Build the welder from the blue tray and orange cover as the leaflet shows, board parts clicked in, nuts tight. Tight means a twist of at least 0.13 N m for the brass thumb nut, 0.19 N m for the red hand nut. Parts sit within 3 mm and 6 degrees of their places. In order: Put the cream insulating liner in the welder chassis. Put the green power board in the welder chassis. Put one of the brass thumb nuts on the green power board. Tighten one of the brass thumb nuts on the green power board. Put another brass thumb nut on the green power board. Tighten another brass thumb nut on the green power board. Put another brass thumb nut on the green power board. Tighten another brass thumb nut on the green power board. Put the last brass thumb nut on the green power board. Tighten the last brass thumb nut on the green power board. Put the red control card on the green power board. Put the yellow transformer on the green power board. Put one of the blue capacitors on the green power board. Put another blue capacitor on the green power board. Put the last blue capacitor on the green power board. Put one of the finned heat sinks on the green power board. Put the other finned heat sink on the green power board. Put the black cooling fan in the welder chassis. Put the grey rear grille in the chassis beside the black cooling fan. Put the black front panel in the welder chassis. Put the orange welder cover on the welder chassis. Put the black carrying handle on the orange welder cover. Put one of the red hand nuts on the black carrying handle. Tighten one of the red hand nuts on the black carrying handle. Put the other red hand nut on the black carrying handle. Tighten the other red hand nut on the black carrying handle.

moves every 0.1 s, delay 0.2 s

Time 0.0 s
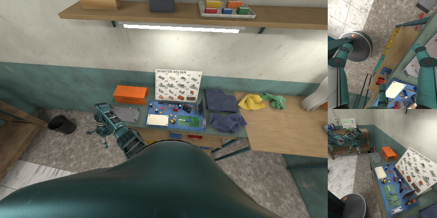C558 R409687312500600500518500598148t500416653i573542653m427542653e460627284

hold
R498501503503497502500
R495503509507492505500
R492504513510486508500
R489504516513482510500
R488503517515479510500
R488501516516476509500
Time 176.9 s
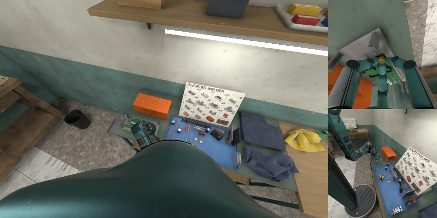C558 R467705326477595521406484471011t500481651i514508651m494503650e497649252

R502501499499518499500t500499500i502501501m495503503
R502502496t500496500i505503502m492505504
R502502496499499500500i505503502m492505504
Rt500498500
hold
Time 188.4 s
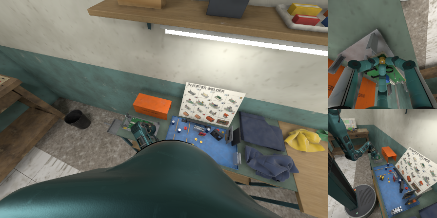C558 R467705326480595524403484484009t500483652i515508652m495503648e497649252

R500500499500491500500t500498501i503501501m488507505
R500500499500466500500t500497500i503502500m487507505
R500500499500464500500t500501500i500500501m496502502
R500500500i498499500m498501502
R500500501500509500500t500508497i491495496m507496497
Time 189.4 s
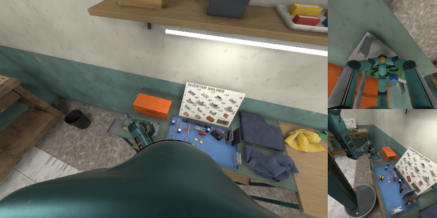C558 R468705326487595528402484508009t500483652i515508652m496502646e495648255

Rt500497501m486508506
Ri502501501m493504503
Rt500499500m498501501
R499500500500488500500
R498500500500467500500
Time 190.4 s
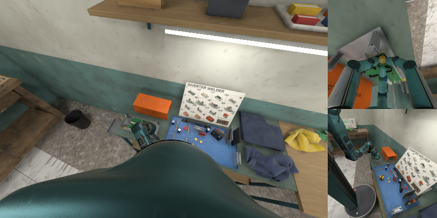C558 R467705326478595522405484472013t500483652i515509651m491505649e497649253

R502500498499518499500t500498501i503502502m486508509
R502501495499492500500t500491504i510506505m477513517
R501502494499466500500m477513516
R501502495499464499500t500498501i501501501m487507509
R501501497500482499500t500503499
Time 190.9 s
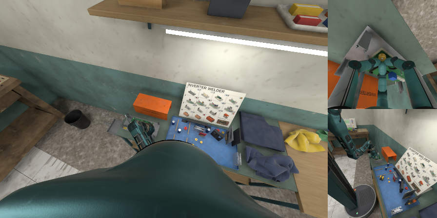C558 R467705327483595527401484494008t500484651i513508651m495503647e495648256

R501501499500508500500t500504498
R501501500500533501500t500503499i497498499
R501501500500535500500t500499499i500500499m498501500
R500500499499517499500
R500500498499492500500
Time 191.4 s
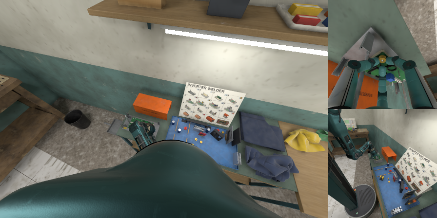C558 R467705327483595527402484493015t500483652i515509653m489507651e495649254

R499500498500467501500t500500499
R500499499500464500500t500503499i495497498m504498499
R500499500t500515493i480489488m518490489
R500500501500508500500t500526485i468481475m530483476
R500500501500533500500t500523487i471483478m524486481
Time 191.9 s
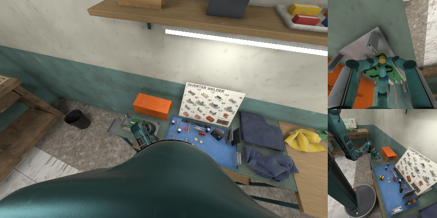C558 R467705326478595521405484471016t500481651i515509652m489507650e497649253

R501499500500535500500t500511495i485491491m506497496
R503501496499517499500t500495502i504502502m489506508
R502501495499492500500t500494502m488507508
R501501495499467500500m489506507
R501502496500464499500t500496502i502501501m489507506
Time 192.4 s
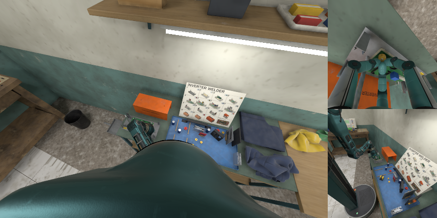C558 R467705327487595529401484506003t500486650i512507650m501499643e494648256

R501501497500482499500t500505499i492496497m503498500
R501501499500508500500t500516493i480488488m516491491
R501501501500533501500t500523487i473484480m525485481
R501500501500535500500t500511495i486492492m508495494
R502500498499517499500t500497501i503502501m489506506
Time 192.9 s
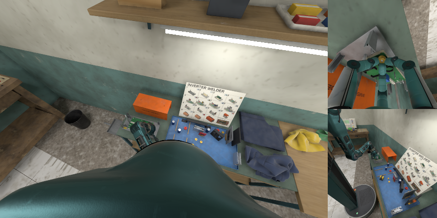C558 R467705326479595523404484477008t500483651i513508651m496502648e497649253

R501501495499491500500t500493502i505503502m487507506
R500501495499466500500m488507506
R501501496499464499500t500498501i502501501m494503504
Rt500507498i491495496m506497498
R501500500500508500500t500518492i478488487m519489488
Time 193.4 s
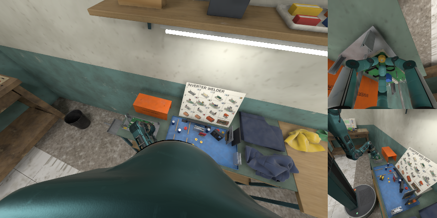C558 R467705327479595523404484478015t500480651i515508651m491505649e496649254

R500501501500533501500t500523487i472484479m526485480
R501500501500535500500t500511495i486492492m508495495
R502501498499517499500t500497501i504502502m490506506
R501502495499492500500t500493502i505503502m488507506
R500501495499466500500m488507506
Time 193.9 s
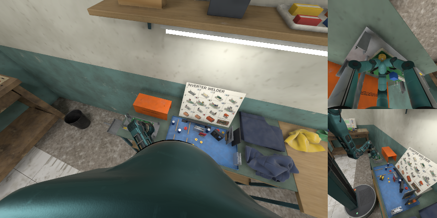C558 R467705327487595529402484507002t500487649i510506649m502499644e494648256

R501501496500464499500t500500501i500500501m497502503
R501500498500482499500t500504499i495497498m502499500
R501501500500508500500t500513494i482490490m515492491
R501501501500533501500t500519490i476486484m521488485
R501500501500535500500t500509496i488493493m508496495
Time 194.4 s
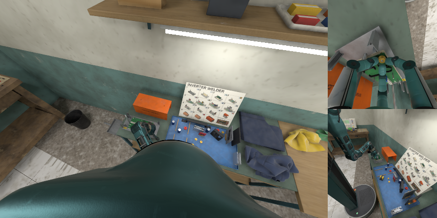C558 R467705326478595522405485473012t500482652i514508651m493504650e497649253

Rt500498501i502501501m492505505
R501501496499491500500t500496501i505503502m489506506
R500501496499466500500t500495501i505503502m489506506
R501501497500464499500t500501500i502501501m497502502
Ri496498499
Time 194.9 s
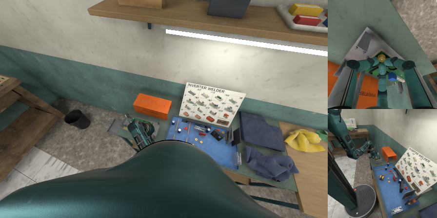C558 R467705327485595528401484501008t500482652i512507650m496502648e495648256

R500500500500508500500t500511496i487492493m510494494
R500500501500533501500t500513494i483490490m514492491
R501500501500535500500t500506497i492496496m505497497
Rt500499500i502501501m494504504
Rt500497501i504502502m491505505
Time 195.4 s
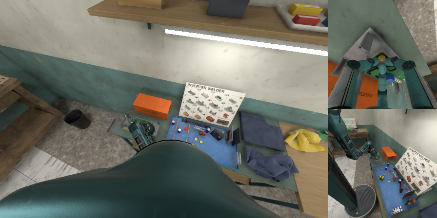C558 R467705327485595528401484501004t500482651i512507650m500500645e495648255

Rt500498500i504502501m491505504
hold
hold
hold
hold
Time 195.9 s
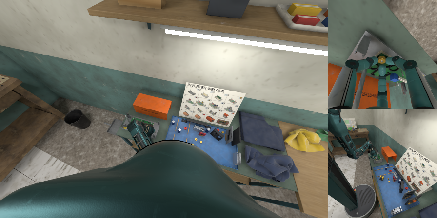C558 R467705327488595529401485508016t500479652i516509651m492505650e494648257

R500500498500478500500
R500499497500459500500t500501501i500500501m494503503
R501499497501471500500t500505498i495497498m502499499
R501500499501495500500t500506498i494496497m503498498
R500501500500522500500t500507497i492496496m508495496
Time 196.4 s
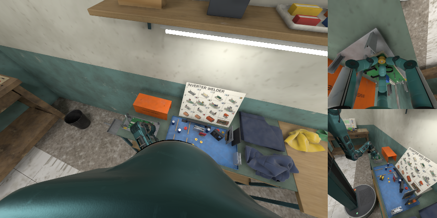C558 R467705326480595523404485478017t500479652i516509651m490506650e497649253

R500500501500539500500t500504498i495497497m504498498
R500500501500528500500t500501500i499499500m499501501
R500500500500505500500t500499500i501501500m495503502
R500500499499478500500t500499500
R500500498499462500500t500501500i499500500m497501502
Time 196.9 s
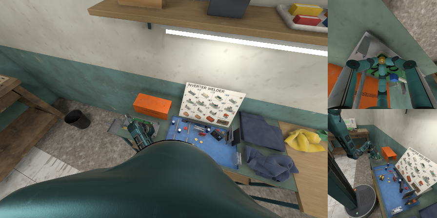C558 R468705326487595529401485507011t500481651i514508651m494503648e495648255

R500499499500472500500t500509497i491495496m508496497
R500500500501494500500t500518492i480488488m519489488
R499500501501522500500t500522488i475486483m523486482
R500500501500539500500t500514493i484490490m512493492
R500501501500528500500t500504498i495497498m502499499
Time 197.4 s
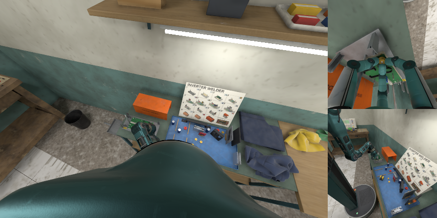C558 R467705326478595522405484472009t500482652i513508651m495503648e497649252

Rt500499500i502501501m495503502
Rt500499500i503502501
hold
hold
R500500500
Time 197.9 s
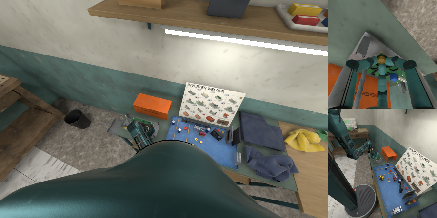C558 R467705326487595529402484508012t500480652i515508651m494503648e494648256

R500498500499499500500
R498488499499495500500
R496479498498490500500t500499500i501501502m490506504
R494485496496482500500t500502500
R492496495495475500500
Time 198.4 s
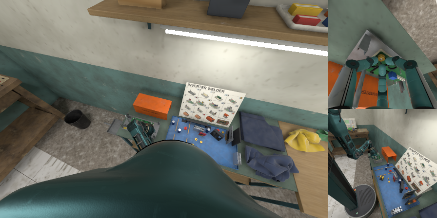C558 R467703326487595528401485505014t500479652i515509651m493504649e494648256

R492502494495471499500m497502501
R494503494495470498500
R497503494496469497500
R499503495497469496500
R501502496498470495500
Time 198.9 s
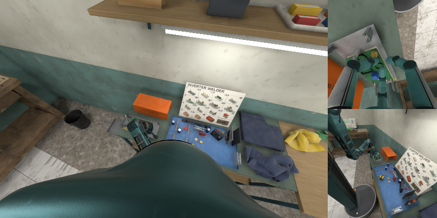C558 R463700322479597508411485456021t500481652i517510653m484509652e495648255

R502501497499472495500
R503501499500473494500
R505501500501474494500
R505500502502477494500
R505499503502479493500
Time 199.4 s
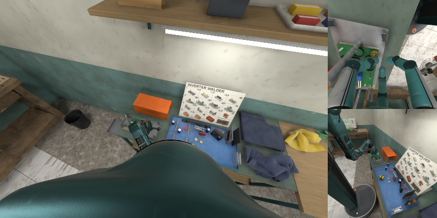C558 R464701320489599496446491416021t500482652i517510653m484509652e497649253

R505499504502481493500
R505499504502483494500
R505500504502485495500
R504500504502488496500
R503502503502491496500
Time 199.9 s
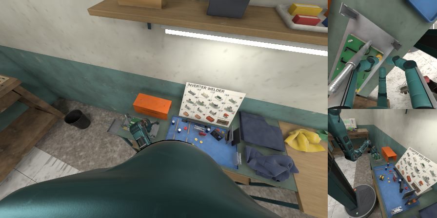C558 R467701322501600497477498403021t500482652i517510653m484509652e498649251

R502504503502493497500
R501503502501496499500
hold
R500500500500500500500
hold
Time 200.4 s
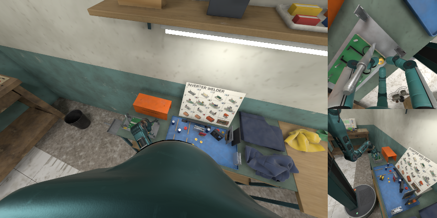C558 R469702324507600501494501400021t500482652i517510653m484509652e499649250

hold
R500504501
R499508502
R499508502
R499507501
R500504501
hold
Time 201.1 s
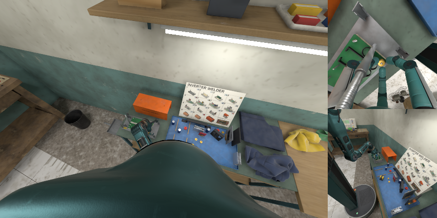C558 R469704324507600501494501400021t500482652i517510653m484509652e498649250

R500500500501500500500
Rt500502500i497498500m502499500
Rt500504500i495497500m504498500
Rt500504500
Rt500502500i495497499m504498500
